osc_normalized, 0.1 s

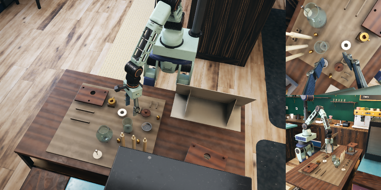R 506 -128 948, 9 -4 -99, -70 -72 -4, 74. Base. Camera 1271 115 2060, -61 -14 -78, -25 97 1

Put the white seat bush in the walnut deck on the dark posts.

[-0.054, -0.109, -0.061, -0.027, -0.015, 0.072, -0.07, 0.000, 0.000, 0.000]
